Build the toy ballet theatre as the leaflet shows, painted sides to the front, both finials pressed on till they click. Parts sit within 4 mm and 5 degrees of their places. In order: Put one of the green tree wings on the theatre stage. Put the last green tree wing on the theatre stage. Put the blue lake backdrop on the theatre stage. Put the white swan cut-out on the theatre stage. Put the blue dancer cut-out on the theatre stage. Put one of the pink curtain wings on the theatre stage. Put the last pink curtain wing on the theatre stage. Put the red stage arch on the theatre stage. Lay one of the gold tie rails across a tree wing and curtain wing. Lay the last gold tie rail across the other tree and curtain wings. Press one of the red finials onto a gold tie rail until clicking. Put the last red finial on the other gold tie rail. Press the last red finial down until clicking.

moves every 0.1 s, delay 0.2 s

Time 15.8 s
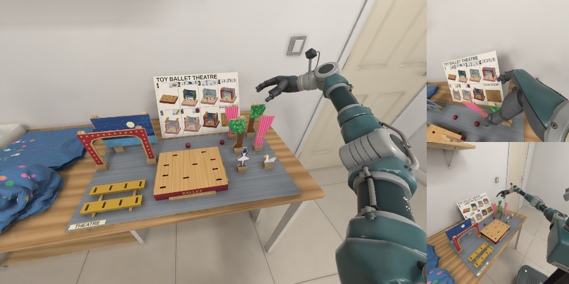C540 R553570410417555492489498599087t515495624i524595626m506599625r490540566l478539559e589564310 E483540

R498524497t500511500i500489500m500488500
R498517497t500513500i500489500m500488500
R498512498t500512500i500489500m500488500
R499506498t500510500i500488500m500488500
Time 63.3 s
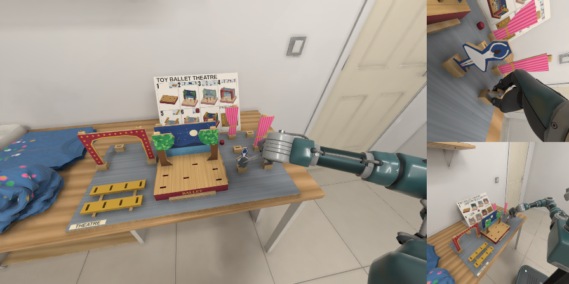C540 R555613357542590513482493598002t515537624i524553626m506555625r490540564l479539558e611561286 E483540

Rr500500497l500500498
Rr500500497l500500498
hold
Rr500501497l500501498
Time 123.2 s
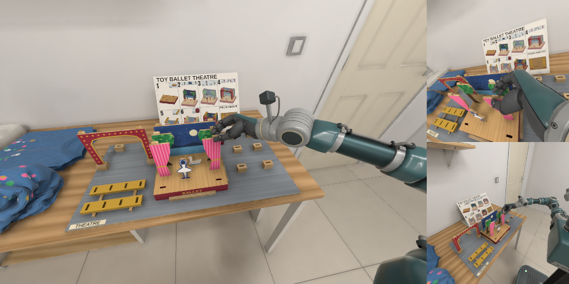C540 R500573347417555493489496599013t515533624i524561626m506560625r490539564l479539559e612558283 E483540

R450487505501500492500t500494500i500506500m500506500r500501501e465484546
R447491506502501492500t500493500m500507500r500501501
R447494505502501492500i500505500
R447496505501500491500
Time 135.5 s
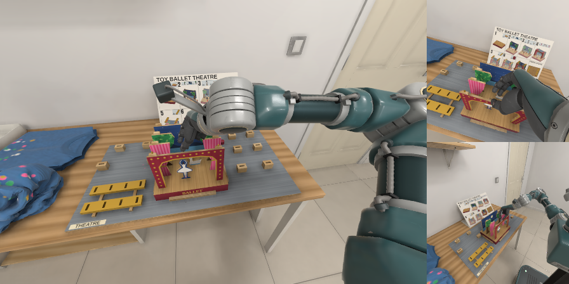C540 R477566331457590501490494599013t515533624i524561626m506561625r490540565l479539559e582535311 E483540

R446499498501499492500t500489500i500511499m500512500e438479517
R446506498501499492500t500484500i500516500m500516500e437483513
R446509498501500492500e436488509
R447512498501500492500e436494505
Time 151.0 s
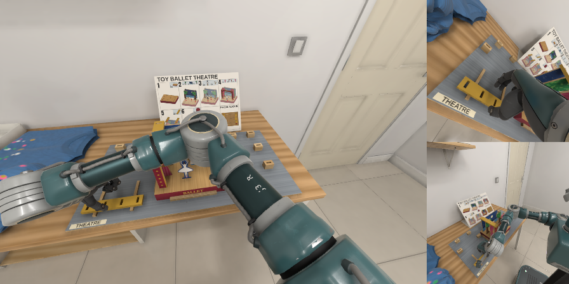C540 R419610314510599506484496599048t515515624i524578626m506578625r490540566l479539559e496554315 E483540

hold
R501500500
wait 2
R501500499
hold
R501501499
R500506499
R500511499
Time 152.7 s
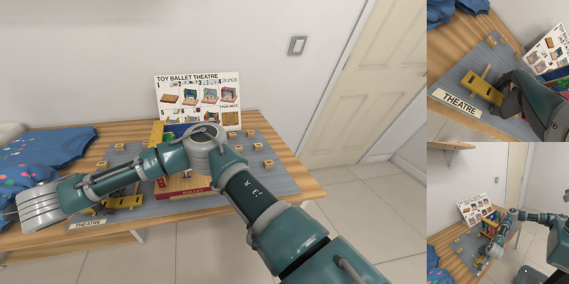C540 R420618315510599506484495599042t515518624i523575626m506576625r490540566l479539559e496562316 E483540

Rt500505500i500494500m500495500
Rt500505500i500494500
Rt500505500i500493500m500495500
Rt500505500i500493500m500495500
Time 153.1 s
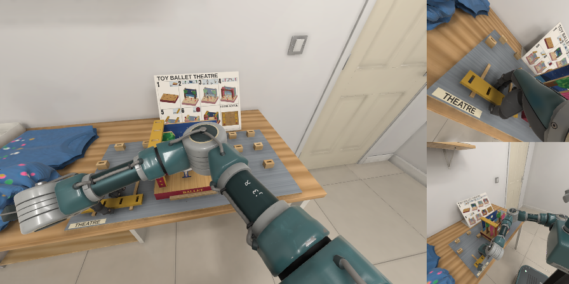C540 R420618315510599506484495599035t515521625i524571626m506572625r490540566l479539559e496561316 E483540

Rt500499500i500499499m500495500
R500500499t501505499i500496499m500499500
Rt501512497i499494498m500498498r500500498l500500499
Rt502517496i499492498m500496498r500500497l500500497
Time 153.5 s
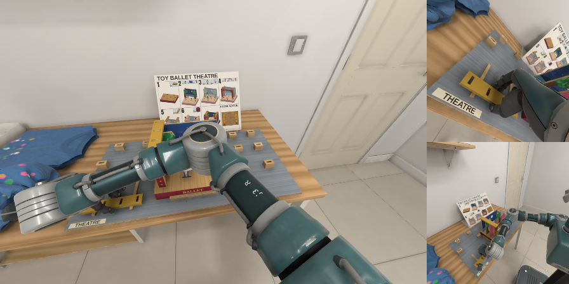C540 R420618315510599506484495599031t515521625i524567626m506568626r490540566l479539559e496561316 E483540

Rt501517496i499491498m500494498r500500497
Rt502515497r500500497l501501497
Rr500500497
Rr500500497l501501498
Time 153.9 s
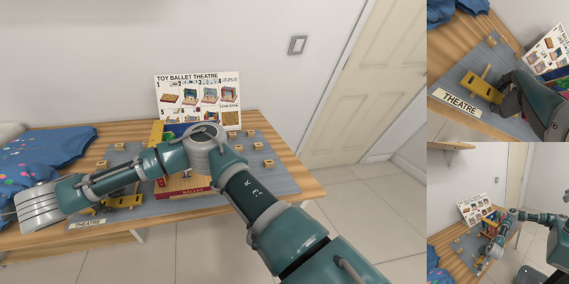C540 R420618315510599506484495599029t515524624i524567626m506568625r490540563l479539556e496561316 E483540

hold
Rr500501497l500500498
R500498499
R500489499r500501498l500500498
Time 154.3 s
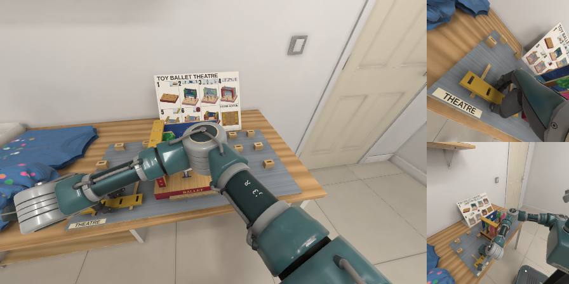C540 R420618315510599506484495599029t515523624i524567626m506568625r490540559l479541553e496561316 E483540

R500478499
R501464499
R501452499r500501499l500501499e500472499
R500446500e501455496
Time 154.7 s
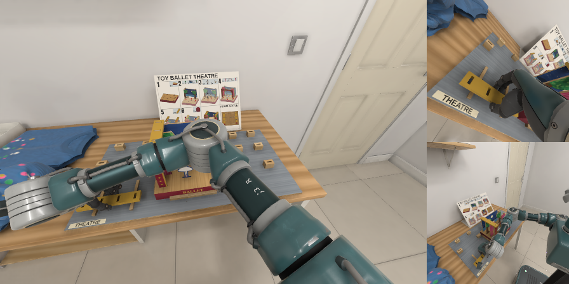C540 R420609314510599506484495599029t515523624i524567626m506568625r490541557l479541552e497557316 E483540

R500444500e503445492
R503443500500499500500r499501499e509445491
R507443501500497500500e514449491
R513447505500493500500e524453493
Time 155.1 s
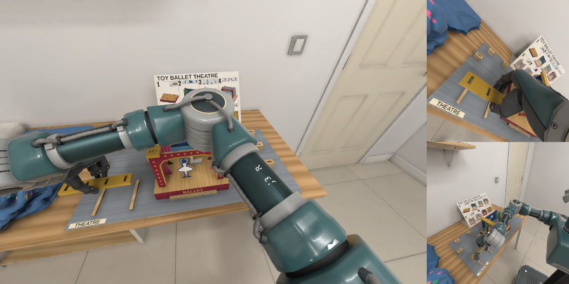C540 R420585315510599506484495599029t515523624i524567626m506568625r490542556l478542551e499536313 E483540

R520453509500489500500e533464499
R528465512500485500500e543482509
R533478514499482500500e549496516
R535490516499481499500
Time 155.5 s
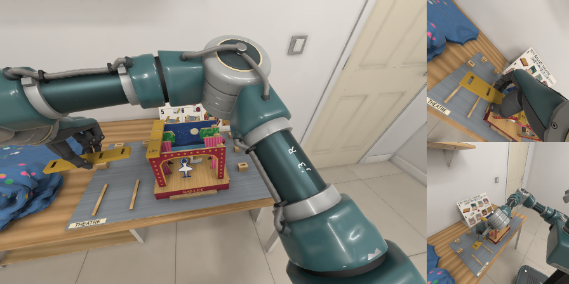C540 R428566318509599508469495595029t515523624i524567626m506568625r489542556l478542551e512521313 E483540

R536498516500481499500e552516518
R535502515500481500500e553521516
R535502515500481500500
R535501515500481500500
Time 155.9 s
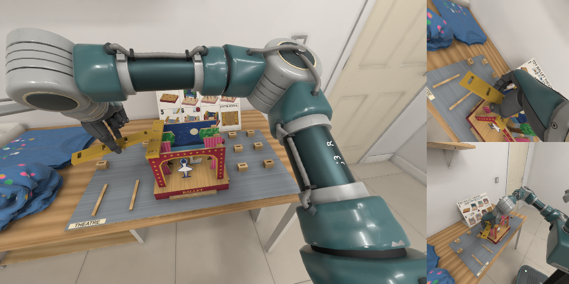C540 R445564326506599510440495580029t515523624i524567626m506568625r489542556l478542551e534526320 E483540

R535501515500481500500
R535502515500480500500
R534502515500480500500
R534501515500481499500
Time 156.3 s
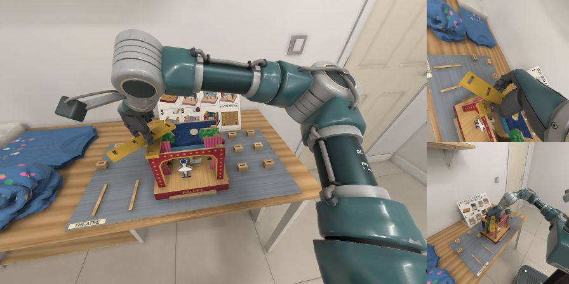C540 R458564332503599512422495562029t515523624i524567626m506568625r489542556l478542551e556535321 E483540

R534501515500481499500
R534501515500480500500e537518489
R535502516500480500500e533516488
R535501516500480500500
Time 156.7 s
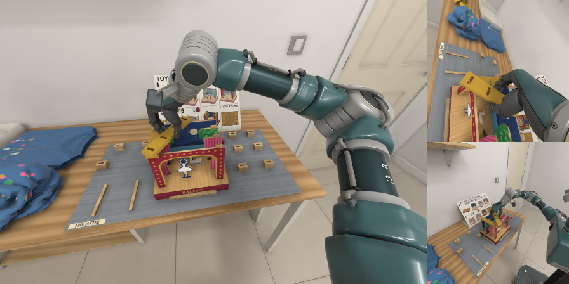C540 R475565340499599512406495534029t515523624i524567626m506568625r489542556l478542551e573543318 E483540

R535502515500481499500
R534502515500481499500
R534502515500480500500
R531502514500482500500
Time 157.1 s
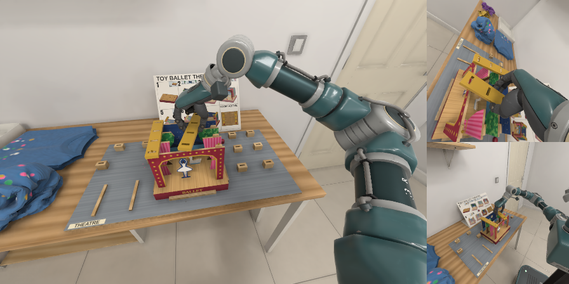C540 R490566348497599511400496506029t515523624i524567626m506568625r489542556l478542551e583550313 E483540

R526503511500485500500
R517503507500489499500
R510503504501494499500
R504502502501497500500
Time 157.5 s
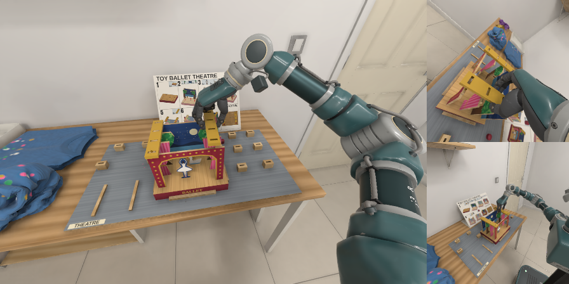C540 R500568352494599510401496486029t515523624i524567626m506568625r489542556l478542551e586554312 E483540

hold
Rt503515497r500501500
R499499498
hold
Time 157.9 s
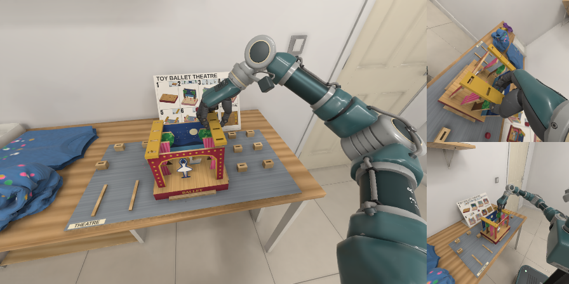C540 R501568353494599511401495485029t515523624i524567626m506568625r490543556l478542551e587554311 E483540

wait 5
R499499498
hold
hold
hold
Rt501515496
R499500499499500499500
R498500500
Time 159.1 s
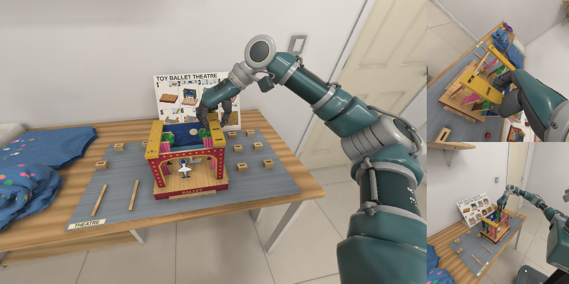C540 R501568352494599511401496485029t516523625i524567626m506568625r490543556l478542551e587554311 E483540

R498500500499499500500
R499501499
R499502498
R499503498e501498499
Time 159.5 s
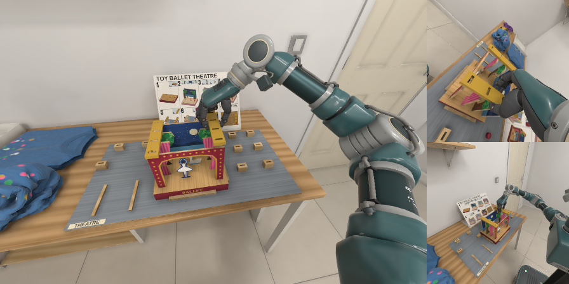C540 R500569353494599509401496484029t516523624i524567626m506568625r490543556l478542551e586554312 E483540

R499504499
R500504499
R500504499
R499505498
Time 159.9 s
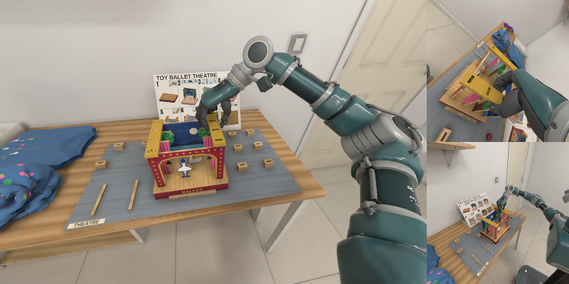C540 R500569353494599509401496484029t516523624i524567626m506568625r490543556l478542551e587553312 E483540

R499505498
R499504499
R499504499
R499503499
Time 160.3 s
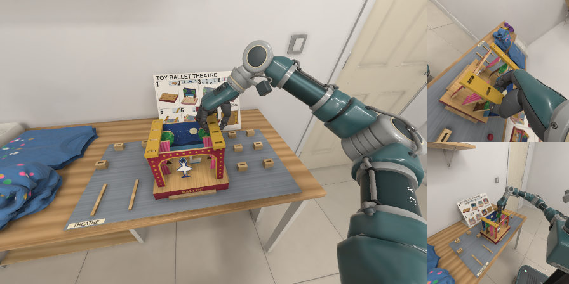C540 R500571353494599509401496484029t516523624i524567626m506568625r490543556l478542551e587554311 E483540

hold
hold
hold
hold
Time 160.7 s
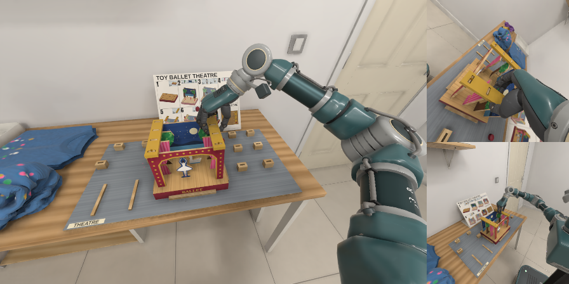C540 R500573353494599509401496484029t516523624i524567626m506568625r490543556l478542551e587555311 E483540

hold
Rt500508499i499495499m500497499
Rt501500500i500499500m500499500
Rt500499500i500501500m500501500
Rt500499500i500502500m500502500
Rt500499500i500503500m500503500
Rt500498500i500503500m500503500
Rt500496500i500507500m500505500r500498503l500499503
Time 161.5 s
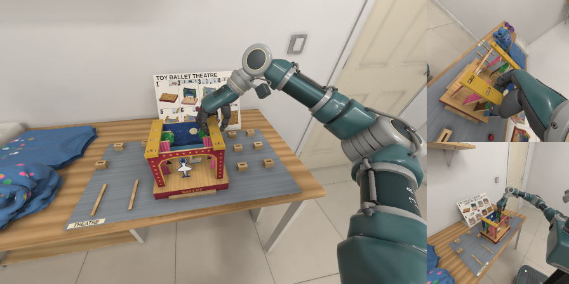C540 R500573353494599509401496484034t516521625i524570626m506570625r490543556l478542551e587555311 E483540

Rt499497500r500497504
Rt499499500i500503499r500498507l501498506
hold
R500496498r500500504l500500503
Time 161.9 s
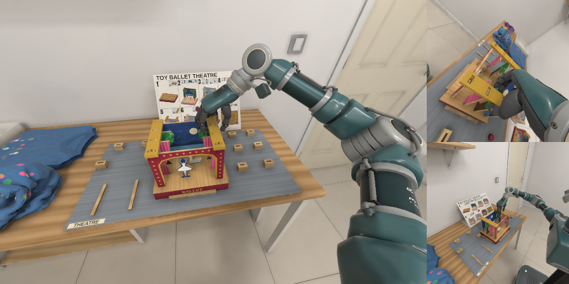C540 R500573353494599509401496484043t515518625i524576626m506575625r490540561l478540555e587555311 E483540

R500488498l500500502
R500483503499502500500r500500502
R501483510499504500500
R505485522499508500500t500505500i499496500m500495500l501500501
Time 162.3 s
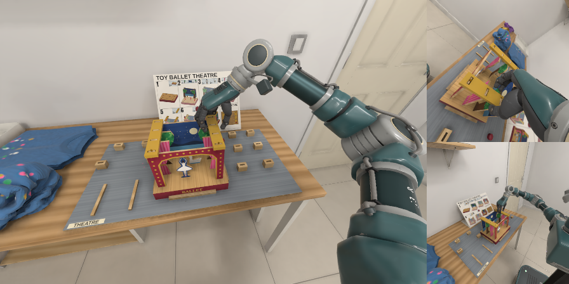C540 R500568353494599509401495485043t515518625i524576625m506575625r490540565l478539558e586553312 E483540

R508485535498513500500
R511486545497516500500i500496500e485489508
R511488549497517500500t500504499i500499500e482488509
R511495549497518500500t500501500i500499500e481491509
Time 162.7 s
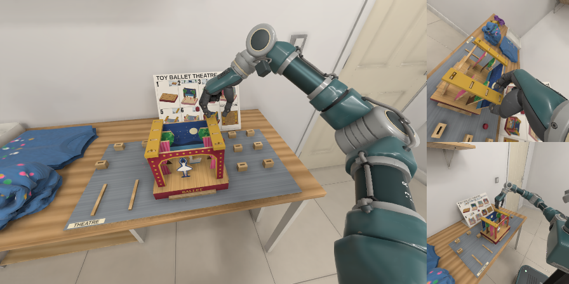C540 R504562368495600506400495502034t515522625i523572625m506570625r490540566l479539559e581550315 E483540

R511507547498518500500i500499500
R510521540498515500500
R508535531499511500500
R505546521500508499500
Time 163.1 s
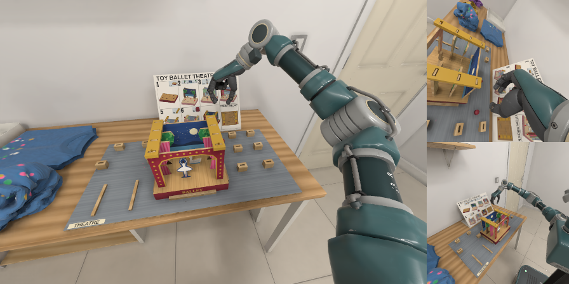C540 R509567389496600502404495529032t515523625i524570625m506570625r490540566l479539559e574548318 E483540

R502551511500505499500
R501553504e506523499
R500553501e507520497
R499549499
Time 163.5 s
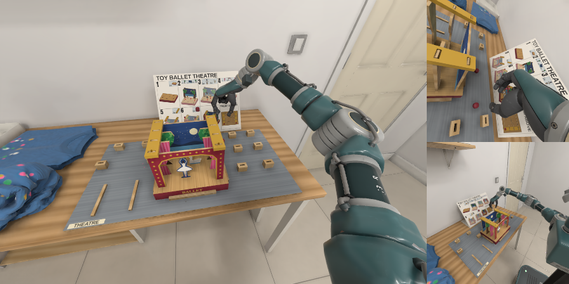C540 R511590394497600501406496534032t515523625i524570625m506570625r490540566l479539559e575558318 E483540

R499543498
R499532498
R500521498
R500511499
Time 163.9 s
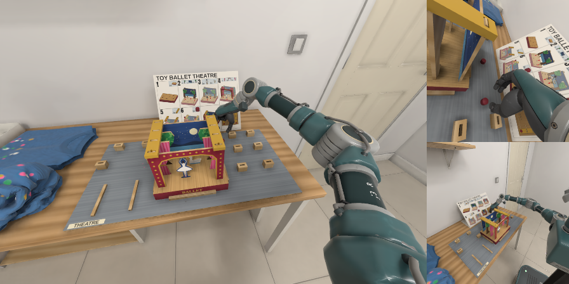C540 R510605394497600502406496534032t515523625i524570625m506570625r490540566l479539559e576565317 E483540

R499504499
hold
R499499498
hold
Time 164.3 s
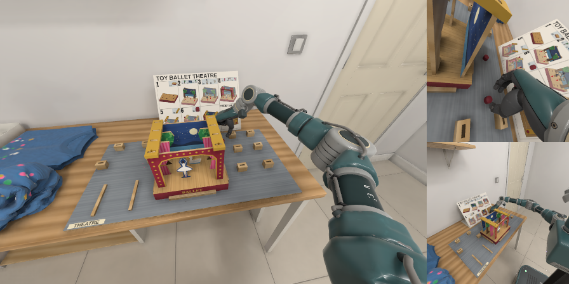C540 R511608394497600502406496534032t515523625i524570625m506570625r490540566l479539559e577567317 E483540

hold
hold
R500505499500501500500e499499500
R500511500
R500517500
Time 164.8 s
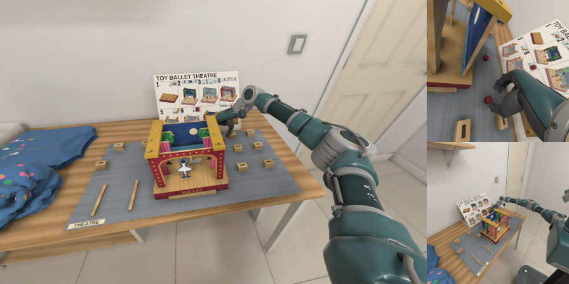C540 R511611394496600502406496535032t515523625i524570625m506570625r490540566l479539559e577568317 E483540

R499519499t500501500i500499500m500499500
R499514499
R499508499
hold
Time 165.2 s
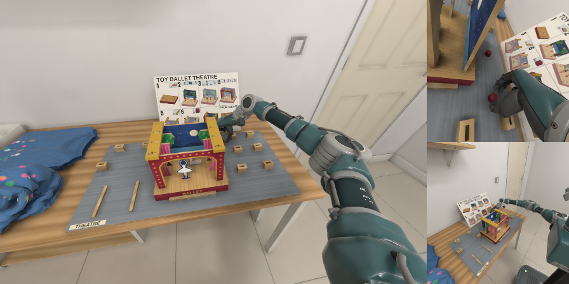C540 R511618394496600501407496535031t515524625i524570625m506569625r490540566l479539559e576571317 E483540

hold
Rt500503500i500498500m500497500
Rt500505500i500496500m500495500
Rt500505500i500496500m500495500
Rt500505500i500496500m500495500
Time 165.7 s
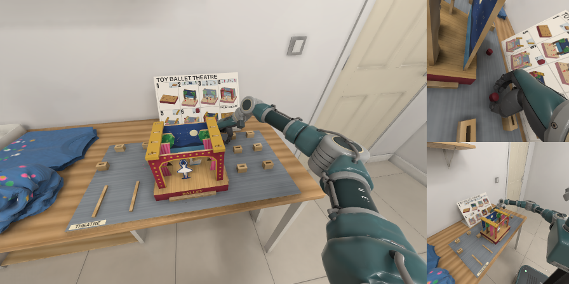C540 R511619394496600502406496535027t515526625i524568625m506568625r490540566l479539559e576571317 E483540

Rt500505500i500496500m500495500
Rt500505500i500496500m500495500
Rt500500499i500496500m500500499
Rt500504499i500499500m500498499
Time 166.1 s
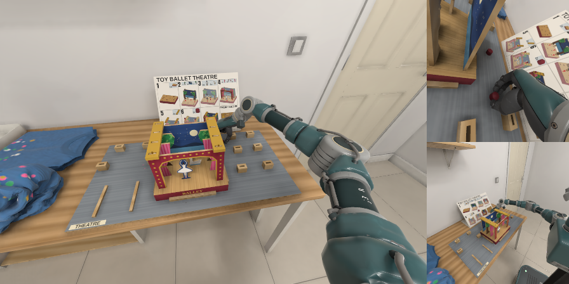C540 R511619394496600502406496535017t515531625i524563625m506562626r490540566l479539559e576571317 E483540

Rt501510497i499498499m500496498r500500498l500500499
Rt501513497i499497499m500495499r500500497l500500497
Rt501511497m500495498
Ri499495498r500500497l501501497
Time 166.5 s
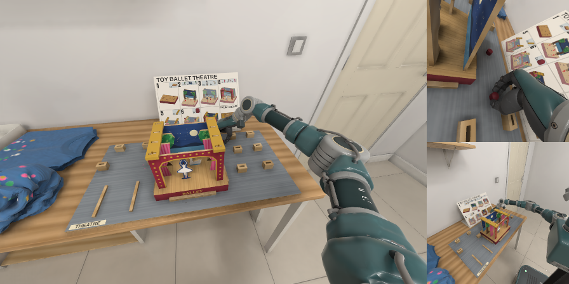C540 R511619395496600502407496535015t515532624i524563625m507561625r490540565l479539559e576571317 E483540

Rm499494498r500500497
Rt500510497l501501498
Rr500500497l500500498
R499498498
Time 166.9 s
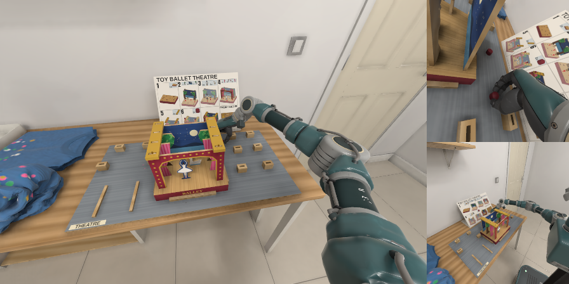C540 R511619394496600502407496535014t516533624i523563625m506561625r490540561l479540555e576571317 E483540

R500492498r500501497l500500498
R501484496i499494499l500501498
R506476488t500511497r500501498
R513472479r500501499l500501499
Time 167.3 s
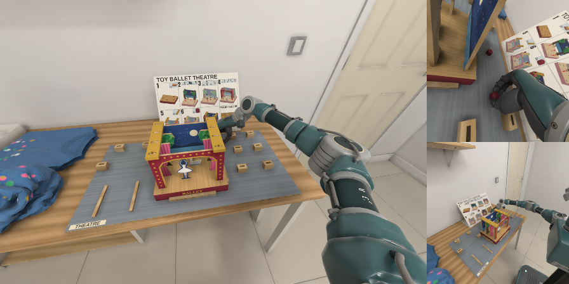C540 R511616394496600502406496535014t515533624i523563625m506561625r490541558l479541552e577570316 E483540

R519469470r500501499
R522468464t500512496i499494498m500494497r500501499e535486477
R523467461t501513496i499493498r500501499
R521467459
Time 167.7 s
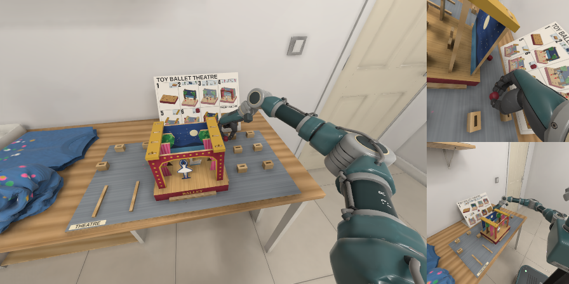C540 R517605385497600502407496535014t515533624i523563626m506561625r490542556l478542551e590565309 E483540

R515466458t501514496
R508465458
R499464458
R490464459
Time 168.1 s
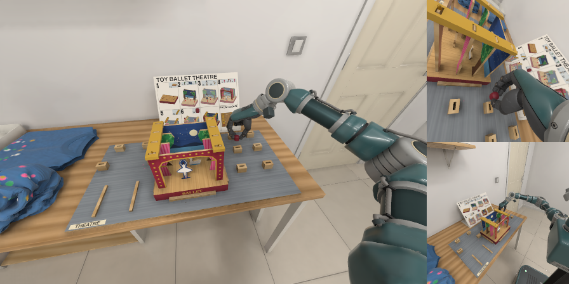C540 R525591368497600503407496535014t515533624i523563625m506560625r490543556l478542551e602561298 E483540

R481465461
R474467464e499489501
R469469465e495488506
R467472466
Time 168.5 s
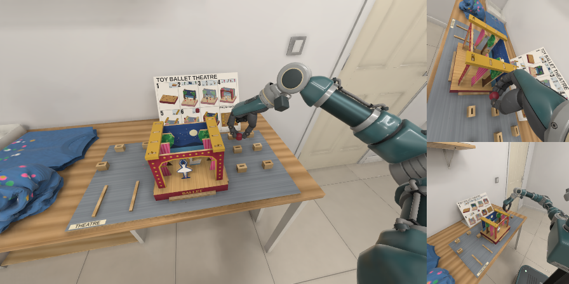C540 R520576351497600502407496535014t515533624i523563625m506561625r490543556l478542551e604556296 E483540

R469479470
R474487475
R483497483
R491504490
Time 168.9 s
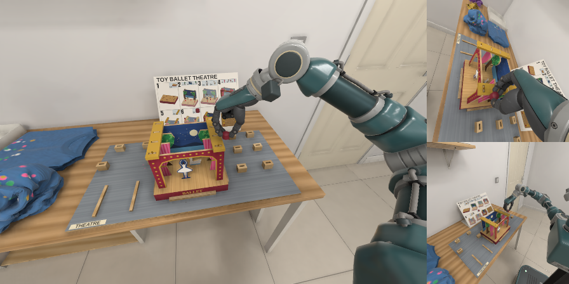C540 R507566338497600502407496535014t515533624i523563625m506561625r490543556l478542551e599552301 E483540

R496505495
hold
hold
hold
